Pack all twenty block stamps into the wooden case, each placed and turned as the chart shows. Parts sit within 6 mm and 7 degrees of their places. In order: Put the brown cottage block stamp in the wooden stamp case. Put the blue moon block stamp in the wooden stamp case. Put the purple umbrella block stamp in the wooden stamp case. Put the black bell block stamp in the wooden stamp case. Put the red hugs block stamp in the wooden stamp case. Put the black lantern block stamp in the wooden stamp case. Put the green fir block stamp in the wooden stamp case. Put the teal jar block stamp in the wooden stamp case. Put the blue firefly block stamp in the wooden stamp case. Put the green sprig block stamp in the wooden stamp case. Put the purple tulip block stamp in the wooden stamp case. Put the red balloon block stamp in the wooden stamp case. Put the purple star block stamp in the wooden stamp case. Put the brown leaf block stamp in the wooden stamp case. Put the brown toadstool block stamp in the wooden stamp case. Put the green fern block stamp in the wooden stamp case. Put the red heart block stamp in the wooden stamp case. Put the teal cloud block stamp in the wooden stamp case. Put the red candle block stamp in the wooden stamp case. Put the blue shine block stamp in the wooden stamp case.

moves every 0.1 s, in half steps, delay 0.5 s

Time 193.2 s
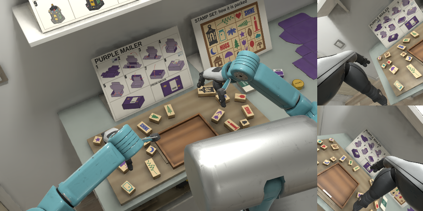C549 R531712446500600500442500581096t515488623i521606624m504606625e603703407 L456717392500600500559500419096t515512623i521394624m504394625e421684319

hold
B504498494
B514491480
B525483462
B534477448
B537475443
B535477448
B526483461
B514491479
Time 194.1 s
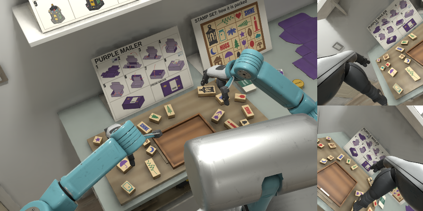C549 R536711449500600501445500583096t515488623i521606624m504606625e606703408 L459717398500600501555500417096t515512623i521394624m504394625e421684324

hold
hold
hold
hold
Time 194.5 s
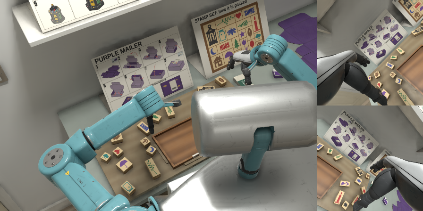C549 R560712467500600500459500591096t515488623i521606624m504606625e621703413 L475717429500600500541500409096t515512623i521394624m504394625e426684360

hold
hold
hold
hold
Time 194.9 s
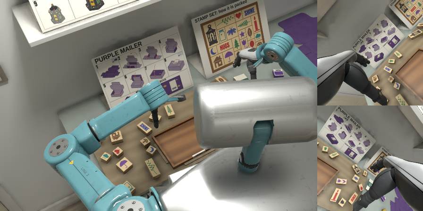C549 R563712468500600500461500592096t515488623i521606624m504606625e625703414 L477717432500600500539500408096t515512623i521394624m504394625e428683369

R500508502e500506500 L500508502e504520500
R500520502e502518502 L500520502e508542501
R500532500e502530502 L500532500e508560503
R500542500e502540502 L500540500e508568503
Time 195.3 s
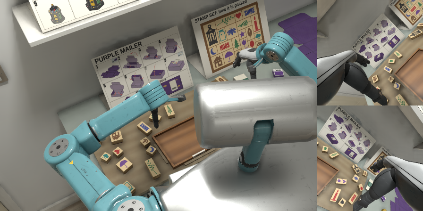C549 R563712468500600500461500592096t515488623i521606624m504606625e625703414 L478717432500600500539500408096t515512623i521394624m504394625e428684368

R500550500e504544500 L500550500e508576501
R500552500e504546500 L500554500e508574501
R500550500e504544502 L500552500e508568503
R500546500e502542504 L500546500e506562504
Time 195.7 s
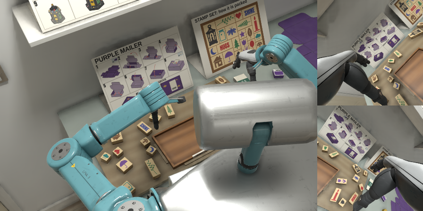C549 R563715468500600500461500592096t515488623i521606624m504606625e625704414 L478720432500600500539500408096t515512623i521394624m504394625e429688368

R500544500e502542504 L500542500e506560506
R500544502e502542506 L500544500e506560506
R500544502498500500500e502542506 L500546500e506560506
R500540500e502540506 L500540502e505558508
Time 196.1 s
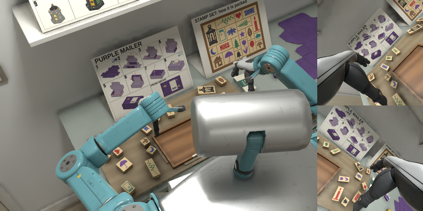C549 R563725469500600500461500592096t515488623i521606624m504606625e626714414 L478731432500600500539500408096t515512623i521394624m504394625e430703369

R500540500e502540506 L500540500e505556508
R500540500e504542504 L502542500e505558508
R500540500e504542504 L500542500e505558508
R500542500e504542504 L500542500e506560506
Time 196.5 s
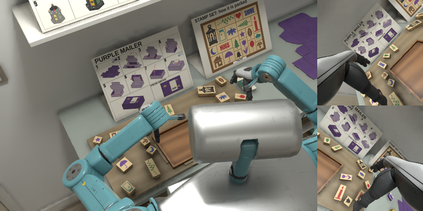C549 R563735469500600500461500592096t515488623i521606624m504606625e627723415 L478740432500600500539500408096t515512623i521394624m504394625e431716369

R500544500e504542504 L500542500e506560506
R500540500e504540506 L500540500e507558509
R500538500e506538506 L500540500e509560509
R500536500e506536506 L500536500e509560509
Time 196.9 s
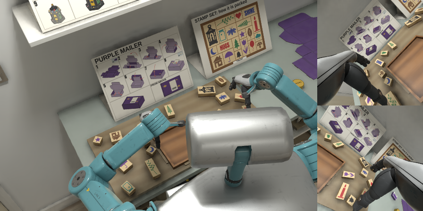C549 R563744469500600499461501592096t515488623i521606624m504606625e627732416 L478749433500600500539500408096t515512623i521394624m504394625e432729371

R500530500502500500500e505534508 L500530498e505550514
R500518498e503524508 L500520498e499530516
hold
L502500500
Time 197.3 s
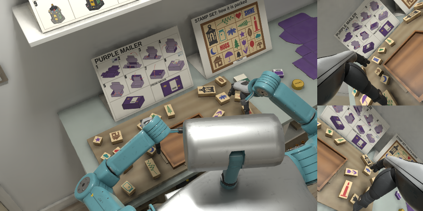C549 R563752469500600499461501592096t515488623i521606624m504606625e628740417 L478758433500600500539500408096t515512623i521394624m504394625e433741372

hold
L500502500
hold
R498502500500498500500t500502501i500498501m500497500 L498502502500498500500t500498501i500502501m500503500
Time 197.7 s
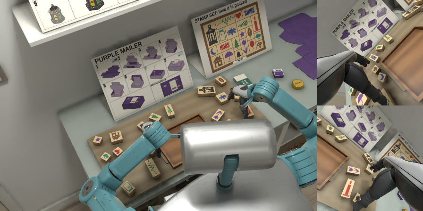C549 R563758469500600500461500592096t515488623i521606624m504606625e629747419 L477763432500600500539500408096t515512623i521394624m504394625e434751375

R486502497500488500500t500508501i500492501m500492500 L487500509500490500500t500492501i500508501m500508500e490486505
R470504496500478500500t500511501i500489501m500488500 L473500518500478500500t500489501i500511501m500512500e481470509
R448506494500462500500t500512500i500487500m500488500 L454502531500464500500t500488500i500513500m500512500e477456512
R435508491500450500500t500512500i500489500m500488500 L441502538500452500500t500489500i500510500m500511500e479448516
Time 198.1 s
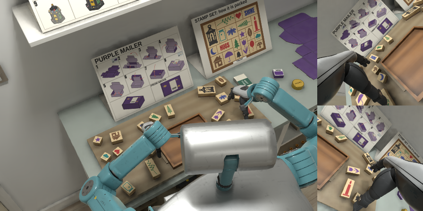C549 R563758468500600500461500592096t515488623i521606624m504606625e629747419 L478763432500600500539500408096t515512623i521394624m504394625e434751375

R427508490498444500500t500512500i500489500m500488500 L434502543500446500500t500495500i500502500m500501500e482444521
R423510490498442500500t500512500i500489500m500488500 L430500547500442500500t500497500i500501500m500501500e490444521
R419508490500440502500t500505500i500498500m500499500 L432500545500444500500t500497500i500501500m500501500e498450522
R421508488500438502500t500501500i500499500m500499500 L439500539502450500500t500493500i500505500m500504500e504460520
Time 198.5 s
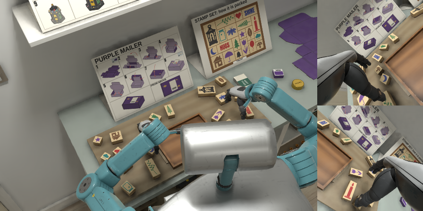C549 R559758468500600500451500587084t515497624i521596626m504597625e628748420 L474763435500600500549500413084t515503624i521404626m504403625e432748376

R421508488500438502500t500499500i500499500m500499500 L451500532502462502500t500499500i500502500e507474517
R421508488500440502500t500504500i500495500m500496500 L466500523502472500500t500496500i500503500e509482513
R421508488500440502500t500502500i500498500m500498500 L483500511500486500500t500502500i500499500m500501500
R423508490502440500500t500502500i500499500 L494500504
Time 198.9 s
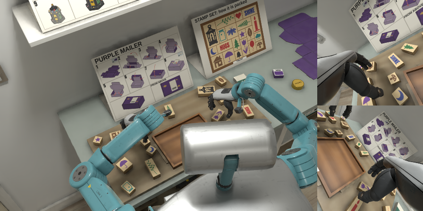C549 R543760466501600499420501560056t515511624i521582625m504582625e619749426 L460763444500600499579499439071t516496624i521410625m504408625e429737380

R427508490502442500500t500506500i500496500m500497500 Li500499500
R433508491500448500500t500501500i500498500m500499500
R446506492500460502500t500505500i500496500m500497500
R462504493500472502500t500498500i500502500m500500499
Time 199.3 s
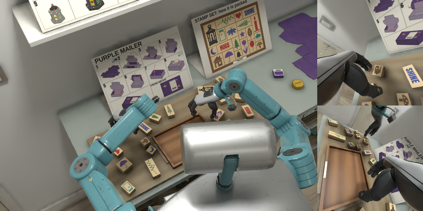C549 R526762463500600499402500519053t515513624i521580626m504581625e605750432 L451763450500600500593500462064t516491624i521414625m504412625e430731384

R480502496500484500500m500500499
Rm500501500
hold
hold
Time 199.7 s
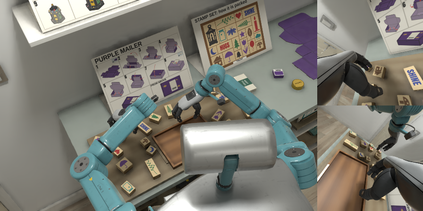C549 R511763461500600499402500479047t515516624i521577626m504579625e589747437 L450763451500600500593500462066t515493624i521413625m504412625e431730384

Re510494505
Re523476514
R500500502e533460519
Re533452519
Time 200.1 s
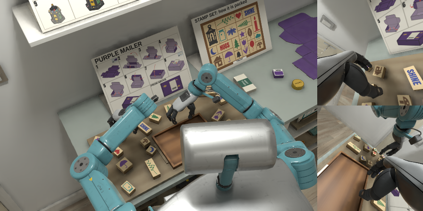C549 R507763461500600499405500469049t515515624i521579626m504580625e583746438 L450763451500600500592500462066t515493624i521413625m504412625e431730384

Re531450516
Re527450514
Re523450512
Re519450512
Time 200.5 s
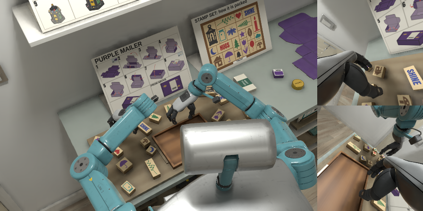C549 R507764461500600500405500469050t515514624i521579626m504580625e585744440 L450764451500600500592500462066t515493624i521413625m504412625e430730384

Re517450509
hold
Re504482502
hold
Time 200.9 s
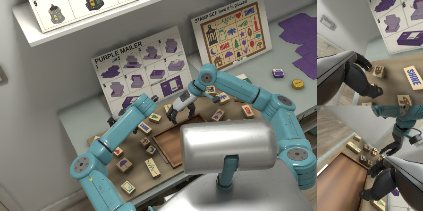C549 R507764461500600500405500469050t515514624i521579626m504580625e591733443 L450763451500600500592500462066t515493624i521413625m504412625e430730384

L500500500
hold
hold
R500498500 L500498500
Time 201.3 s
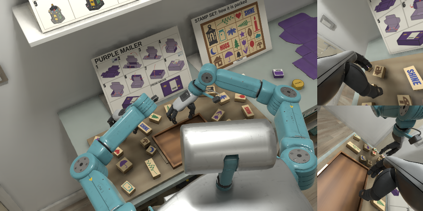C549 R507764461500600500405500469050t515514624i521579626m504580625e594724445 L450763451500600500592500462066t515493624i521413625m504412625e430730384

Re504510504 Le490492505
Re503516508 Le483486511
Re503520510 Le483490511
R500498500e503516508 L500498500e487492509
Re502512506 L500500500500498500500e493496508
R500500500 L500500500
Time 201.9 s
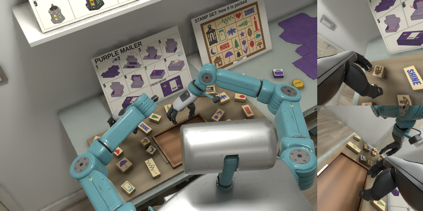C549 R507763461500600499405500469050t515514624i521579626m504580625e595723445 L450763450500600500592500462066t515493624i521413625m504412625e430730384

hold
hold
hold
hold
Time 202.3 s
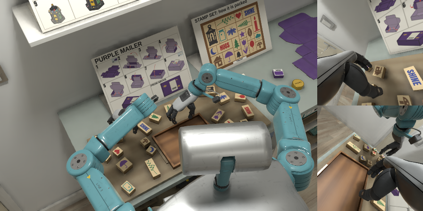C549 R507764461500600499405500469050t515514624i521579626m504580625e595727447 L451763451500600500592500462066t515493624i521413625m504412625e427728386

L492508503500488500500e504494504
L481518509500472500500e509490509
L471530514500456500500e519486516
L465536517500444500500e530490522
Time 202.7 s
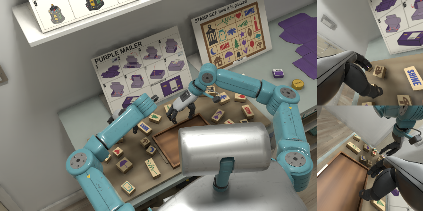C549 R507763461500600500405500469050t515514624i521579626m504580625e595727447 L451763450500600500593500463066t515493624i521413625m504412625e427728387

L461538517500438500500e538490525
L463538515500440500500e540486525
L469530512502452502500e536484521
L477520510502466502500e531490516
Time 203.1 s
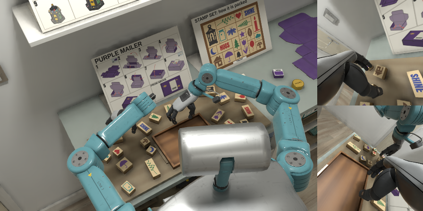C549 R507764461500600499405500469050t515514624i521579626m504580625e595727447 L448766452500600500597500475066t515493624i521413625m504412625e428727388

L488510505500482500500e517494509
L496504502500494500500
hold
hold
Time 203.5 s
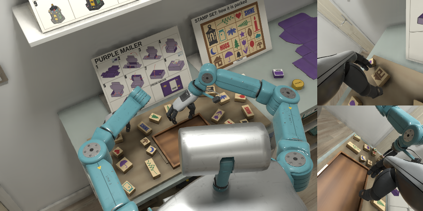C549 R507764461500600499405500469050t515514624i521579626m504580625e595727447 L440774455501600499598500518066t515493624i521413625m504412625e436724393

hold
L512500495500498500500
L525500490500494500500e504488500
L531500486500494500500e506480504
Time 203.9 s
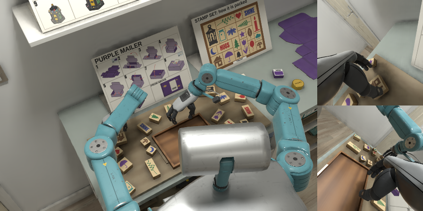C549 R507764461500600499405500469050t515514624i521579626m504580625e595727448 L438776456500600500595500530066t515493624i521413625m504412625e440723395

L529498488500494500500e508482505
L517500493e504490502
hold
L500500500
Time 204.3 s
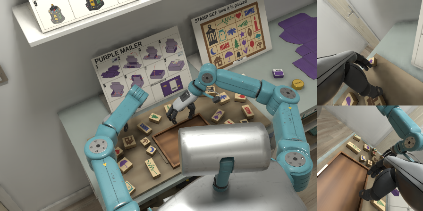C549 R507764461500600499405500469050t515514624i521579626m504580625e595727448 L440776455500600500595500531066t515493624i521413625m504412625e440723395

hold
R502500500 L502500498t500497500i500502500m500503500
R510504505502496500500 L515500491500502500500i500501500m500501500
R521510512502492500500 L529500484500504500500t500493500i500504500m500502500e500486500
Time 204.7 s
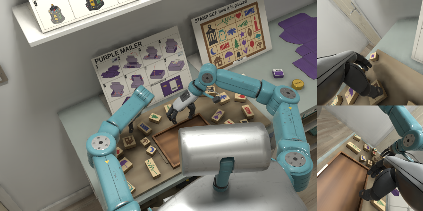C549 R507764461500600499405500469050t515514624i521579626m504580625e595727448 L444776453500600500594500534066t515493624i521413625m504412625e441720396

R536518521500488500500 L535500483t500498500m500503500e502476500
R548522526500486500500 L533500485500502500500t500497500m500502500e504476500
R542522525500488500500 L521502490t500501500m500502500e502488500
R529514516500490500500 Lm500501500
R513506507
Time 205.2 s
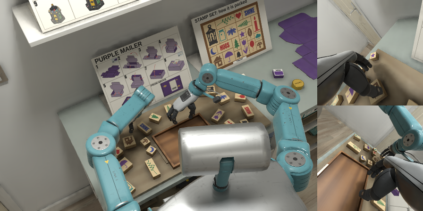C549 R508764461500600500405500468050t515514624i521579626m504580625e595727447 L445776453500600500594500534063t516491624i521414625m504414625e441720395

R504502502
hold
hold
R500500500 L500512500
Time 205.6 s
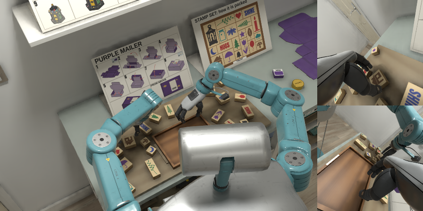C549 R516768466500600500408500460050t515514624i521579626m504580625e599729446 L452776450500600501595500532057t516488624i521417625m504416625e441715396

L500526500
L500532500
L500530500
L500518500
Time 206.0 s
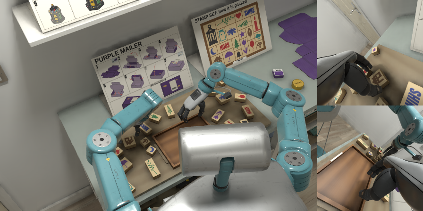C549 R518769467500600500409500458050t515514624i521579626m504580625e600730446 L452776450500600500595500532057t516489624i521417625m504417625e441715396

hold
hold
Lt500497500i500503500m500503500
Lt500495500i500505500m500505500
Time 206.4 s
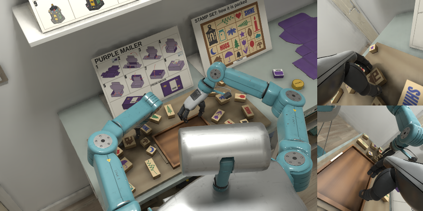C549 R518769467500600500409500458050t515514624i521579626m504580625e600730446 L452781450500600500595500532057t516489624i521417625m504417625e442718396

Lm500505500
L500502500t499496500i500505500m500505500
Lt499496500i500505500m500505500
Lt500496500i500505500m500505500
Lt500501500i500501500m500501500
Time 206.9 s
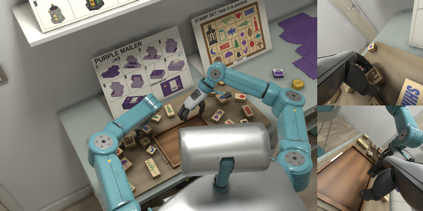C549 R518769467500600500409500458050t515514624i521579626m504580625e600730446 L452783450500600500595500532055t516488624i521418625m504418625e442719396

Lt500496499i500502499m500501499
Lt501492499i500504499m500502499
L502496500t501489499i500506499m500503499
L500478500
L500458500500502500500t500489498i500507499m500505499
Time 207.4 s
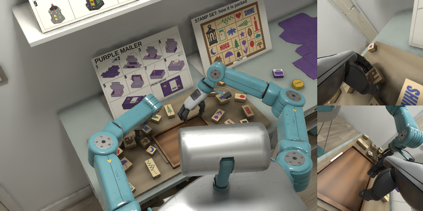C549 R518769467500600500409500458050t515514624i521579626m504580625e600730446 L452783449500600500595500532045t515484625i521424626m504424626e442719396

L502448498498508500500e494456496
L508446497498516500500e494444494
L521460490500538500500t501490499e483452489
L533476485500558500500e471466482
L539490483500570500500e467474479
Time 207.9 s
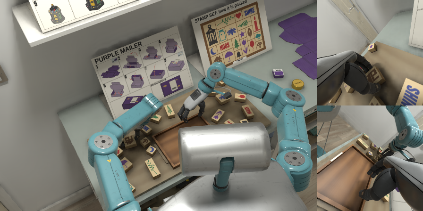C549 R518769467500600500409500458050t515514624i521579626m504580625e600730446 L452781450500600500595500532043t515482624i521424625m504424625e442719396

L543496483498574498500e469476480
L544502481498576498500
L544500479500578500500
L544500479500578500500
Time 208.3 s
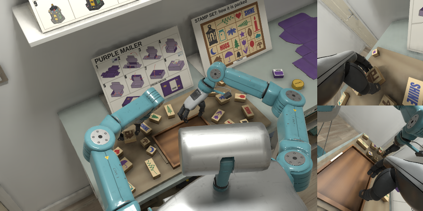C549 R518769467500600500409500458050t515514624i521579626m504580625e600730446 L454771449500600500598500518043t515482624i521425625m504424625e439709394

L544500481498576498500
L543500483498576498500
L544500481500576498500
L544500481500576498500
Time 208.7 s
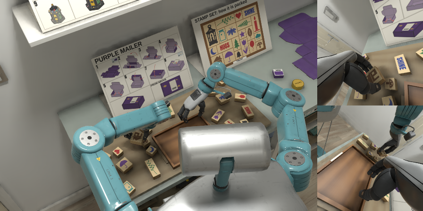C549 R518769467500600500409500458050t515514624i521579626m504580625e600730446 L463770445500600500594500465043t515483624i521425625m504425625e433704390

L542500481500576498500
L542500481500576498500e474500474
L544500481498576498500e476496476
L544500481498578500500e483500483
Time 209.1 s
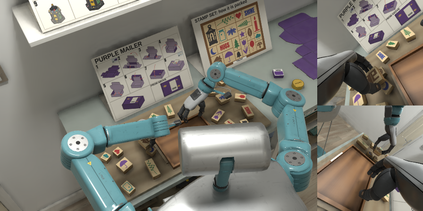C549 R518769467500600500409500458050t515514624i521579626m504580625e600730446 L472770441500600499560500420043t515483624i521425625m504425625e426703385

L543502483500578500500e487500487
L541504483500576498500e496494494
L541506483498576498500e504494502
L539508485498572498500
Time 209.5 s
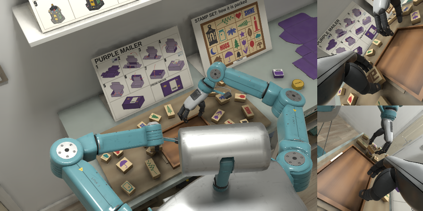C549 R518769467500600500409500458050t515514624i521579626m504580625e600730446 L482770437500600500508500400043t515483624i521425625m504425625e419704379

L537508487500566498500
L529510488500552498500
L523512492500538500500
L512510495500520500500
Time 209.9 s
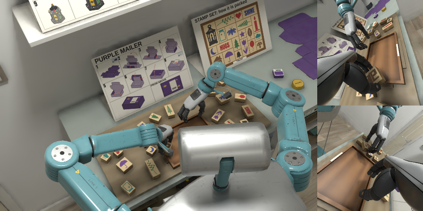C549 R518769467500600500409500458050t515514624i521579626m504580625e600730446 L491770433499600500453500412043t515483624i521425625m504425625e417703377

hold
hold
hold
L500514502500502500500t500489498m500504499
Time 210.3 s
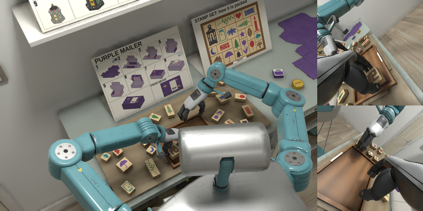C549 R518769467500600500409500458050t515514624i521579626m504580625e600730446 L498772430500600500418500443043t515483624i521425625m504425625e419705379

L500530502
L500534502500502502500
L500530500
L500522496e502504502
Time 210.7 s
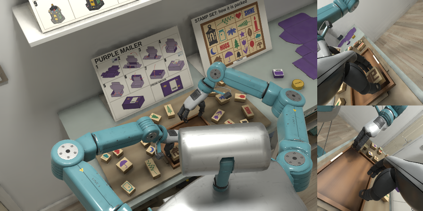C549 R518769467500600500409500458050t515514624i521579626m504580625e600730446 L500773429500600500413500450043t515483624i521425625m504425625e420707381

L498516494
L498508496
hold
hold
